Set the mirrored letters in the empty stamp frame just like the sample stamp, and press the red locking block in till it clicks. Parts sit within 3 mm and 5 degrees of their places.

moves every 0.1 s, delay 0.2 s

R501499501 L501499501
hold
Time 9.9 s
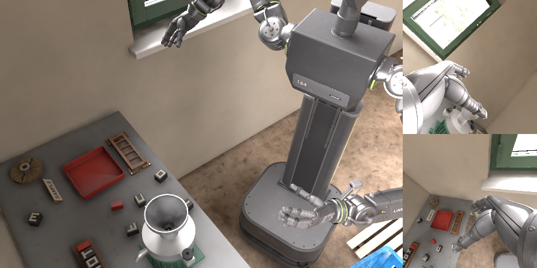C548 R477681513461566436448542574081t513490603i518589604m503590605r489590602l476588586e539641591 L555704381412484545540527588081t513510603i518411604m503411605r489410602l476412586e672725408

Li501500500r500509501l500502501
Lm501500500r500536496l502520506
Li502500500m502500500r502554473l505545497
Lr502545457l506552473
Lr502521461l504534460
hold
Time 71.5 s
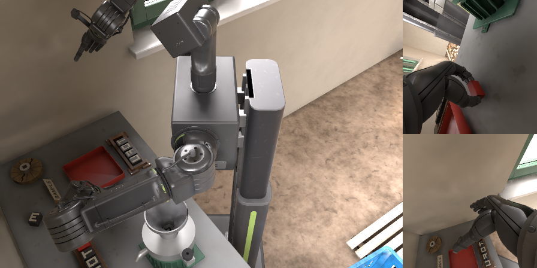C548 R409677496438575478498526596081t513490603i518589604m503590605r489590602l476588586e486619534 L429785428490594533404500473035t513486605i520438605m506438605r492466551l482467545e428694358

L496470543505493499500t502481496r500499498l500499499
L495479557506493499500
L493487564507492499500
L494493567507492500500
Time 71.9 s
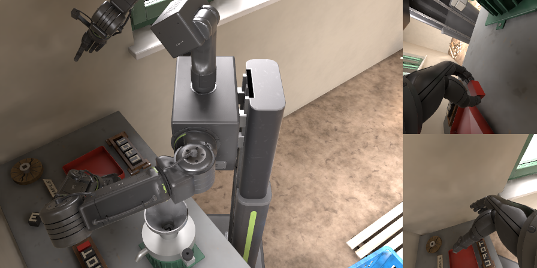C548 R409677496438575478498526596081t513490603i518589604m503590605r489590602l476588586e486619534 L428775436489593536405501468035t513486605i520438605m506438605r492466549l482467544e427689359

L494497568507491500500
L494499568507491501500
L494500568507491501500
L494500568507491501500
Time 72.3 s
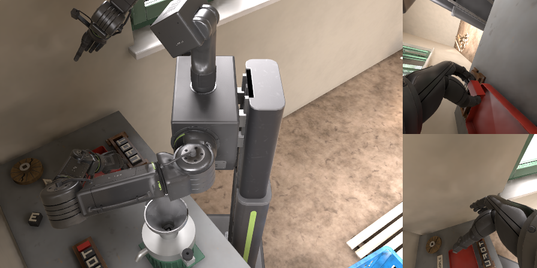C548 R409677496438575478498526596081t513490603i518589604m503590605r489590602l476588586e486619534 L425772458486590541409504460035t513486605i520438605m506438605r492466548l482466543e423692373

L494499568508491501500r500499499l500499499
L495501567508491501500
L495503564507492501500
L496508552506493501500e511527539
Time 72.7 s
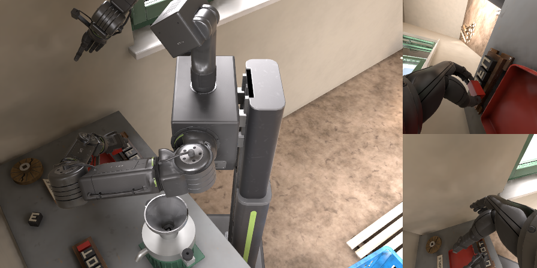C548 R409677496438575478498526596081t513490603i518589604m503590605r489590602l476588586e486619534 L422772482481587546413507451035t513486605i520438605m506438605r492465548l482466543e422698389

L497513534e512530525
L499515517502497501500e511528512
L500513505e508521505
L500509501e506515501
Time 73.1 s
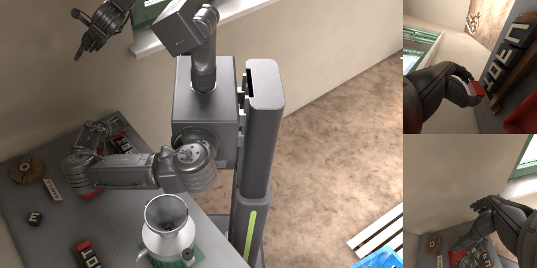C548 R409677496438575478498527596081t513490603i518589604m503590605r489590602l476588586e486619534 L420774501477583550417511445035t513486605i520438605m506438605r492465547l482465543e425706403

L501505499e504511500
L501503499
hold
hold
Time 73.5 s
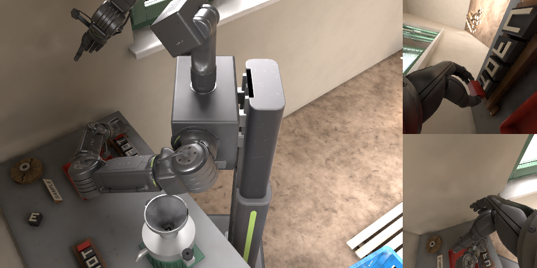C548 R409677496438575478498526596081t513490603i518589604m503590605r489590602l476588586e486619534 L420778503476583550418511444035t513486605i520438605m506438605r492465547l482465543e427712404

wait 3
L501500499
L500502499501499501500
L500504499e503510499
L501505499e504512499
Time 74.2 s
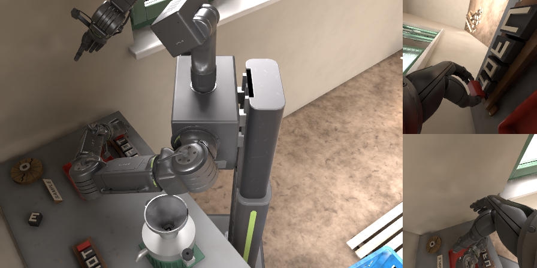C548 R409677496438575478498526596081t513490603i518589604m503590605r489590602l476588586e486619534 L420778502476583550418510444035t513486605i520438605m506438605r492465547l482465543e427713404

L500505498e505512499
L499503497e503508498
L499502496498500502500e501503498
L501501497496499506500e498496500
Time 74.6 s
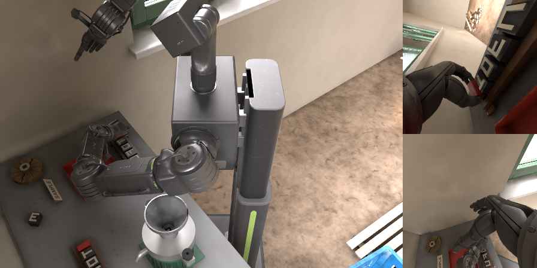C548 R409677496438575478498526596081t513490603i518589604m503590605r489590602l476588586e486619534 L420780502475582551418510443035t513486605i520438605m506438605r492465547l482465543e428716403

L503500499494499507500
L504500499494499505500e497492505
L503500500492500501500e500495509
L501500501488500495500e504500517
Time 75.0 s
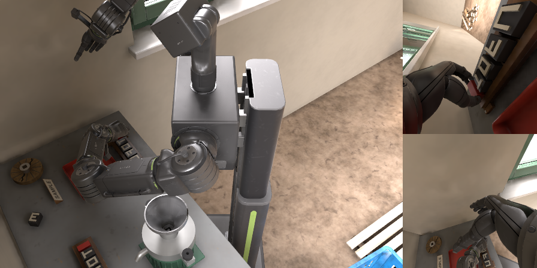C548 R409677496438575478498527596081t513490603i518589604m503590605r489590602l476588586e486619534 L420781502471583548418504442035t513486605i520438605m506438605r492465547l482465543e428715403

L499500503486500491500
L499500504487500491500e508503525
L499501503490500493500e508505521
L500502502
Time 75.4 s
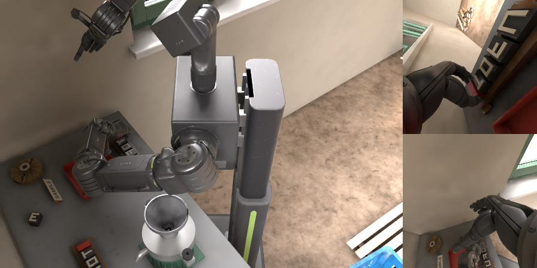C548 R409677496438575478498526596081t513490603i518589604m503590605r489590602l476588586e486619534 L420781502474589537418500442035t513486605i520438605m506438605r492465547l482465543e429714408

L500503500
L501503500e505508503
Le504508502
hold
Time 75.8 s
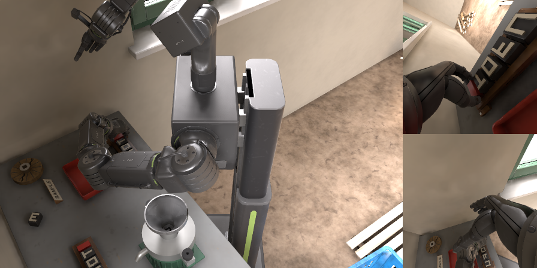C548 R409677496438575478498526596081t513490603i518589604m503590605r489590602l476588586e486619534 L419782503479593529418500442035t513486605i520438605m506438605r492465547l482465543e431715413

hold
hold
Lt501484497i499508499m499507499
L500500499500500500500t500494499i500503499m500503499e502504500
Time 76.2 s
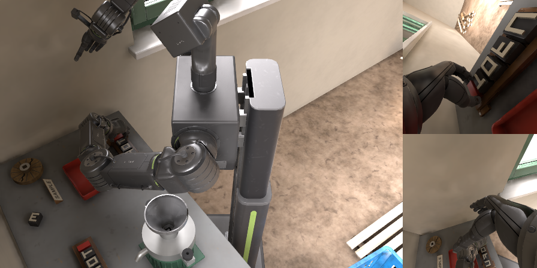C548 R409677496438575478498526596081t513490603i518589604m503590605r489590602l476588586e486619534 L420783503480594529418500442035t513486605i520439605m506439605r492465547l482465543e432717413

L500499499t500501500i500499500m500499500e502505500
L501498499t500501500e502506499
L501494499t500501500i500498500m500498500e501503498
L501489499t500502500i500498500m500498500e500501497
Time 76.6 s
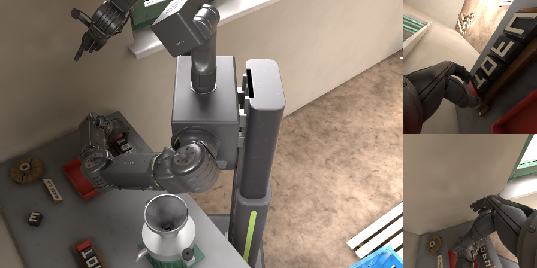C548 R409677496438575478498526596081t513490603i518589604m503590605r489590602l476588586e486619534 L419782503480594529418500442038t513488605i520438605m506438605r492465547l482465543e432718413

L500486500t500504500i500494500m500494500r500500501l500500501e499499498
L498485501t500504500i500494500m500494500r500500503l500501503e499498500
Lt500502500i500495500r500501503l501502503e499498502
L499494500r500501506l500501503
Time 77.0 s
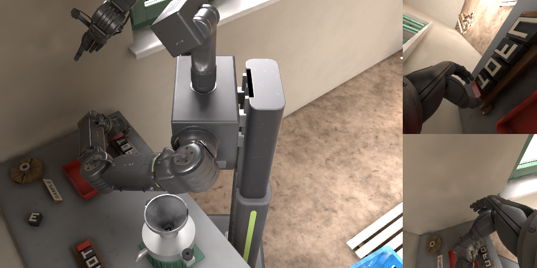C548 R409677496438575478498526596081t513490603i518589604m503590605r489590602l476588586e486619534 L419779503480594529418500442045t513491605i520434605m506433605r492465548l482465543e432719412

hold
Ll500500501
Lr500500502l500500501
Ll500500501
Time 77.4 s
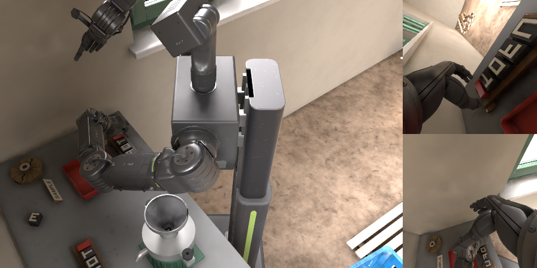C548 R409677496438575478498527596081t513490603i518589604m503590605r489590602l476588586e486619534 L419777503480594529418500442049t513492605i520430605m506430605r492466554l482466546e432718412

Lt504498500i500497500m499499500l500500501
Lt525484499i501486499m500490501r500501506l500500501
Lt543464488i502466490m499469499r499495527l500501512
Lt542447474i502461483m499452489r496461545l494484535
Lt518439462i501466479m498454480r495417525l485448535
Lt496445463i500482486r498422504l481432511
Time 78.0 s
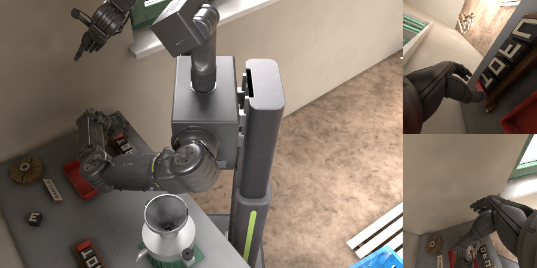C548 R409677496438575478498526596081t513490603i518589604m503590605r489590602l476588586e486619534 L419777503480594529418500442049t537479604i521415604m505419607r491468564l482467550e432718412

Lt481463478i500490491r494452485l487447492
Lt487489495i499499499m500497498l496481491
L501499499t495504505i495518515m499514510r498504503l500496497
Lt494517510i492546525m499559517r501541514l503517510
